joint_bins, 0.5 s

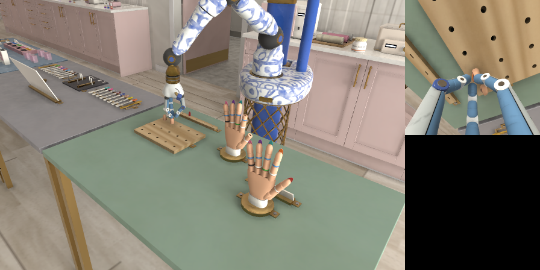R joints 26 49 -24 102 32 35 9, 403 -330 55, 2 -1 -100, 21 -98 1, 7, tips 0 -12 146, 10 5 146, -10 6 146. Torso joints 593. Base. Camera 1477 210 622, -82 -31 -49, -36 93 2

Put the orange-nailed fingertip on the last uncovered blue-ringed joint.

122 131 119 124 136 135 157 47 128 123 128 132 131 128 123 131 128 128 128 128 128
